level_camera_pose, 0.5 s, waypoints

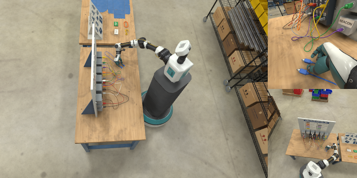R 69 1937 1311, 48 77 -43, -67 0 -75, 16, tips 14 25 125, 15 69 125, 7 44 74, -10 40 66, -21 39 60. Base. Camera 1968, 11 88 45, 99 -12 0
R517984578548577457433500425016t500500500i500500500m500500500r500500500l500500500 B500500500

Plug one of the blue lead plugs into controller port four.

R519988575547577457433499426016i499500500
